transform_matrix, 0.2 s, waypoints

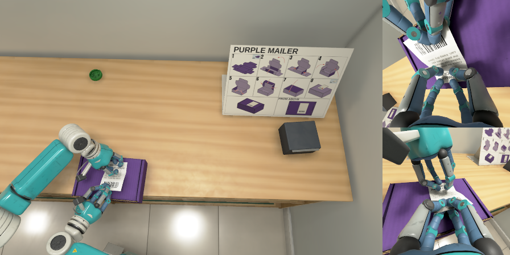R 524 92 924, 92 -11 -39, -32 -77 -55, 0, tips 0 -6 123, 6 0 123, 0 6 123, -6 0 123. L 600 96 912, -9 -36 -93, -59 77 -24, 19, tips 0 17 123, 16 0 123, 0 -16 123, -18 0 124. Base. Camera 503 -214 1845, 32 10 -94, 31 -95 1
right matrix: 0.240 -0.321 0.916 0.524 -0.626 -0.773 -0.106 0.092 0.742 -0.548 -0.386 0.924; gripper: 0.000; thumb: 0.000 -0.006 0.123; index: 0.006 0.000 0.123; middle: 0.000 0.006 0.123; ring: -0.006 0.000 0.123
left matrix: -0.799 -0.595 -0.088 0.600 -0.531 0.767 -0.361 0.096 0.283 -0.242 -0.928 0.912; gripper: 0.019; thumb: 0.000 0.017 0.123; index: 0.016 0.000 0.123; middle: 0.000 -0.016 0.123; ring: -0.018 0.000 0.124
base: 0.000 0.000 0.000

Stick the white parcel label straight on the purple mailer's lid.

right matrix: 0.228 -0.337 0.914 0.525 -0.630 -0.766 -0.126 0.094 0.742 -0.547 -0.387 0.924; thumb: 0.000 0.012 0.111; index: -0.018 0.000 0.104; middle: 0.000 -0.018 0.105; ring: 0.020 0.000 0.104
left matrix: -0.815 -0.569 -0.107 0.599 -0.503 0.788 -0.355 0.097 0.286 -0.236 -0.929 0.906; thumb: 0.000 0.017 0.124; middle: 0.000 -0.015 0.123; ring: -0.033 0.000 0.128
